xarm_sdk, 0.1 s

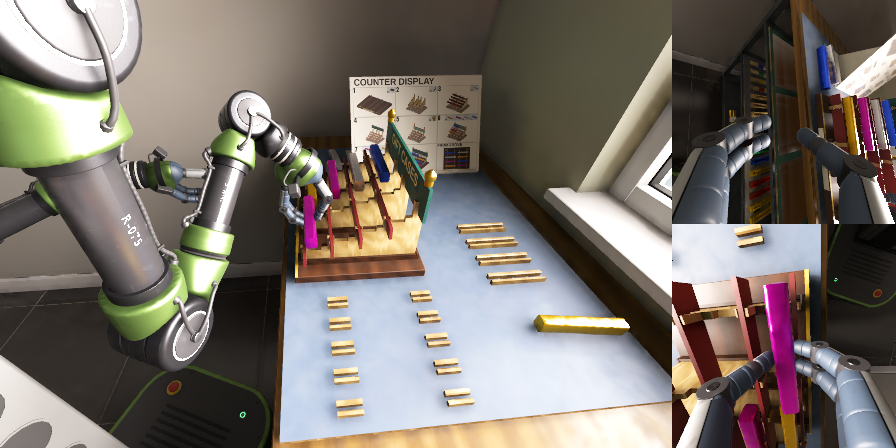R 367 -314 117, 5 -11 -99, -38 92 -12, 18, tips 0 -17 145, 12 18 146, -12 18 146. L 416 -23 95, 68 -39 -62, 17 -74 65, 28, tips 0 23 146, 12 -22 147, -12 -22 146. Base. Camera -108 -528 523, 73 24 -64, 31 -95 1
right.set_servo_cartesian([367.4, -314.0, 117.1, -173.0, 0.0, -157.4])
right.set_gripper_position(124)
right.move_thumb(0.0, -17.5, 145.2)
right.move_index(11.5, 17.7, 146.3)
right.move_middle(-11.5, 18.3, 145.9)
left.set_servo_cartesian([416.2, -22.7, 94.7, 133.6, -25.8, 37.2])
left.set_gripper_position(191)
left.move_thumb(0.0, 23.1, 145.6)
left.move_index(11.5, -22.3, 146.8)
left.move_middle(-11.5, -22.3, 146.5)
base.move(0.0, 0.0, 0.0)

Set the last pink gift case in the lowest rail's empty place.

right.set_servo_cartesian([367.4, -315.0, 116.1, -173.0, -0.6, -157.6])
right.set_gripper_position(25)
right.move_thumb(0.0, -8.0, 142.0)
right.move_index(11.5, 8.3, 142.9)
right.move_middle(-11.5, 10.8, 143.3)
left.set_servo_cartesian([416.0, -22.6, 94.8, 133.7, -25.8, 37.2])
left.set_gripper_position(189)
left.move_thumb(0.0, 23.2, 145.6)
left.move_index(11.5, -22.2, 146.7)
left.move_middle(-11.5, -22.2, 146.4)
base.move(0.1, 0.0, 0.0)
